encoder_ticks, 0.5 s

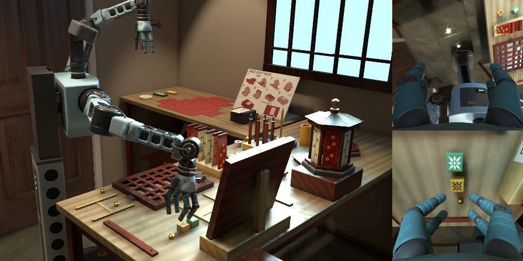R joints 70 105 -86 69 91 -85 37, 203 -728 75, -21 -6 -98, 29 -96 0, 41, tips 19 -28 131, 19 29 131, -19 28 131, -19 -28 132. L joints 164 11 -135 64 -20 111 -54, 396 113 503, 0 0 -100, 0 -100 0, 112, tips 19 66 131, 19 -66 131, -19 -66 131, -19 66 131. Torso joints 666. Base. Camera -323 -1882 765, 43 85 -30, 89 -45 2
2839,3247,1071,2829,3080,1084,2468,41,19,-28,131,19,29,131,-19,28,131,-19,-28,132,3911,2171,516,2773,1817,3310,1428,112,19,66,131,19,-66,131,-19,-66,131,-19,66,131,666,0,0,2048

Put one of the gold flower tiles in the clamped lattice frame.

2817,3218,1003,2808,3117,1166,2472,41,19,-28,131,19,29,131,-19,27,130,-19,-27,131,3912,2171,516,2774,1817,3310,1428,112,19,66,131,19,-66,131,-19,-66,131,-19,66,131,666,0,0,2048
